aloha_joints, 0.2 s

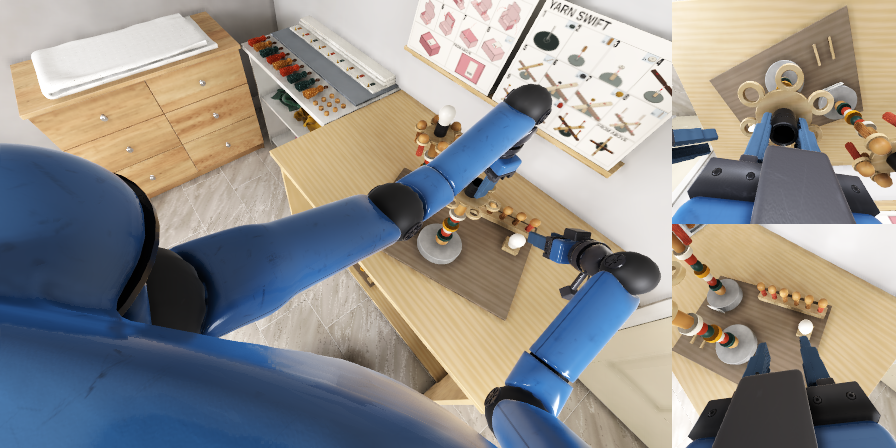R joints 18 15 102 27 -82 -35, 634 -293 243, 65 26 -71, 37 -93 0, 44. L joints -28 61 47 0 -108 164, 652 -88 322, 0 0 -100, 69 72 0, 35. Torso joints 743. Base. Camera 93 29 874, 48 23 -85, 43 -90 0
[-0.487, 1.061, 0.826, 0.001, -1.889, 2.865, 0.38, 0.320, 0.267, 1.788, 0.478, -1.423, -0.619, 0.47, 0.743, 0.000, 0.000, 0.000]

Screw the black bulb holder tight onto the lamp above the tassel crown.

[-0.486, 1.058, 0.831, 0.002, -1.891, 2.865, 0.31, 0.320, 0.267, 1.789, 0.478, -1.423, -0.619, 0.47, 0.743, 0.000, 0.000, 0.000]
